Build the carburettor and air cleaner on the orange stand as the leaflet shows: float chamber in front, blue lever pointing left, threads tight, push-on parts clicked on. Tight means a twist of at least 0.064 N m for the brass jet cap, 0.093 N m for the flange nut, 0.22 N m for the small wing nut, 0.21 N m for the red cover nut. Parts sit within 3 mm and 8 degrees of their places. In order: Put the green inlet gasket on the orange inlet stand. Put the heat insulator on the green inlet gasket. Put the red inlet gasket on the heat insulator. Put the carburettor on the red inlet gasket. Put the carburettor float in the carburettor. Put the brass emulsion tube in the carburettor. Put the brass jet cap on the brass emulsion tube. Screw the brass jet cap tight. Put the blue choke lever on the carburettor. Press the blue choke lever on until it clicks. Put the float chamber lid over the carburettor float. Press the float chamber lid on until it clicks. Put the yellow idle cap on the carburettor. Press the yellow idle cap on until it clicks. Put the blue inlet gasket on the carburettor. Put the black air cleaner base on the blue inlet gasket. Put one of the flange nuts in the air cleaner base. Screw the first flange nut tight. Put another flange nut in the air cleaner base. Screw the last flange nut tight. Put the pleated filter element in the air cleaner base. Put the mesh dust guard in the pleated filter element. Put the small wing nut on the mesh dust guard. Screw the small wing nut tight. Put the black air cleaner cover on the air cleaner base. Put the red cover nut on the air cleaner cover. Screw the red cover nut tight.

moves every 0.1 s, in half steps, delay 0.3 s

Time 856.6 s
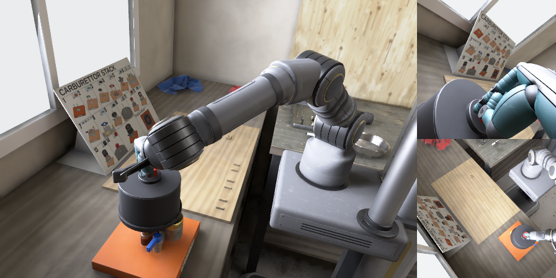C529 R479593375490597524462474589000t517537568i515536603m505537562e558541389

R539498517i499503501
R542498503i499503501
R539500489i499503501
R532500479
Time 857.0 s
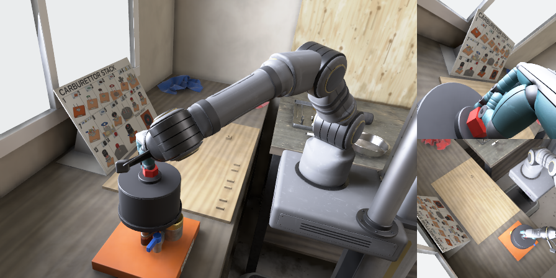C529 R479593381490597524462474589000t517537568i515538604m505537562e560537391

R523500470
R512500465i500499500
R498500462i501495499
R485500463i501492498
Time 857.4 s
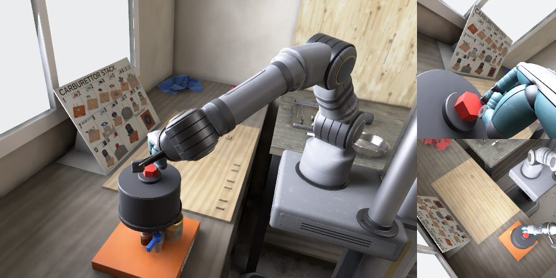C529 R485593381490597524462474589000t517537568i514545606m505537562e563534392

R471500469i502490497
R457502478i502490497
R444502490i502490497
R455504511i500499500
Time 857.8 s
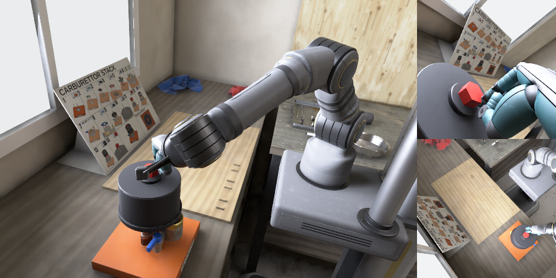C529 R487593376491597525463474589000t517537568i513548607m505537562e563536390

R471498524
R480496531i499502501
R490498536
R501498540i499506502
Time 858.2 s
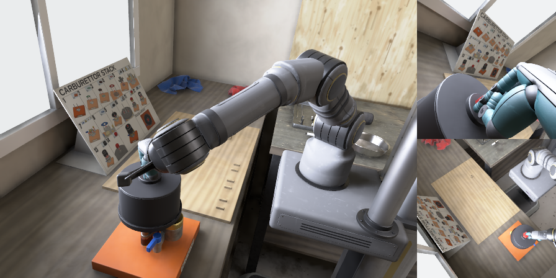C529 R480593374490597524463474589000t517537568i515537604m505537562e559541388

R515498537i499504501
R527498530
R536498520i499503501
R542500507i499503501
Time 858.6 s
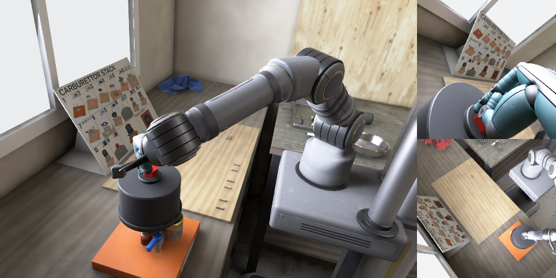C529 R478593378490597524462474589000t517537568i515537603m505537562e558540390

R540500493i499503501
R536500482i500501500
R526500473i500498499
R515500466i500499500
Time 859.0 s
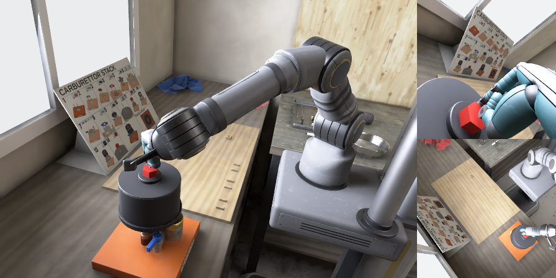C529 R481593382490597524462474589000t517537568i514541605m505537562e562535392

R501498463i501496499
R486498465i501494499
R473500470
R461500477i501491498
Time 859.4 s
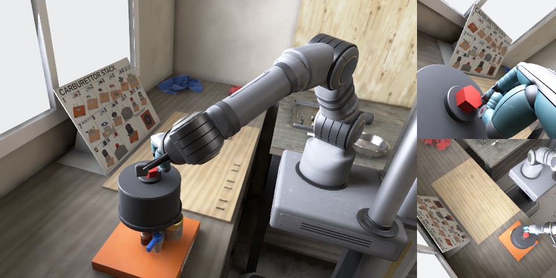C529 R487593379490597524462474589000t517537568i513547606m505537562e564534391

R453500484i501493498
Ri500497499
Ri500499500
Ri500501500
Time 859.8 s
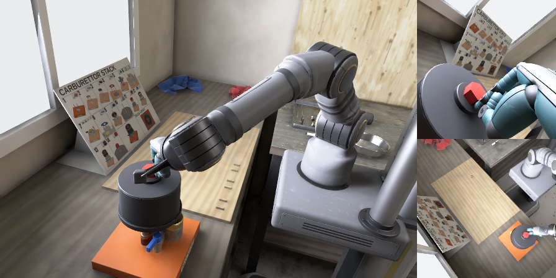C529 R485593374490597524463474589000t517537568i515539604m505537562e561538389

hold
hold
R490500508
R481500516i500501500
